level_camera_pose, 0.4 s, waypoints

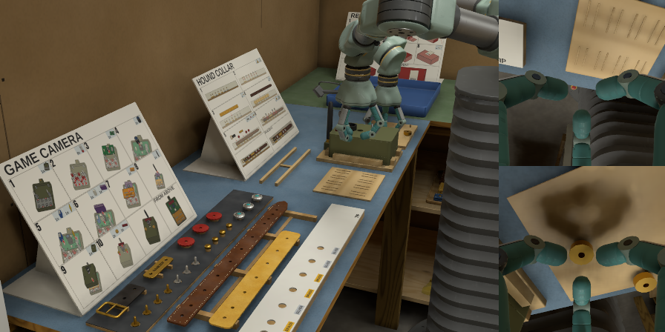R 412 629 1793, 0 100 0, 96 0 28, 30, tips 0 -24 133, 20 11 132, -20 11 133. L 252 511 1406, 1 100 0, -33 0 94, 29, tips 0 23 133, 20 -11 133, -19 -11 133. Base. Camera 663, 0 38 92, 100 0 0
R603657698500600500596500528030t500500500i500500500m500500500 L563628602501600500467500594029t500500500i500500500m500500500 B500500500

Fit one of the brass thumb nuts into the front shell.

R603663698500600500596500528026t500504500i496498500m504498500 Lt500501500i499499500
